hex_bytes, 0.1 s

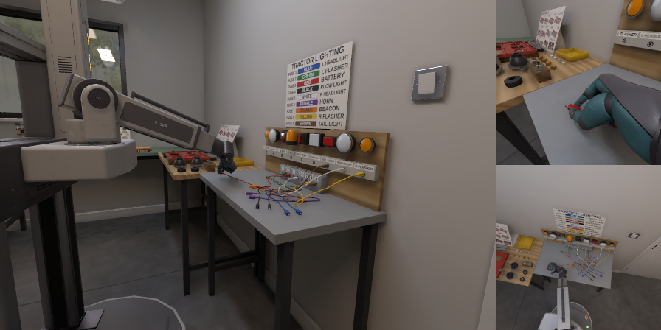R -139 260 1290, -47 78 41, 55 -10 83, 0, tips 19 42 121, 16 62 122, 7 33 70, -8 29 64, -17 31 56. Base. Camera 1074, 0 17 99, 100 -2 0

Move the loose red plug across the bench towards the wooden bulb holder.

7EA7E682C8118067C3FFF7F37DC81A7F382981A800800800800800800800800800800800800
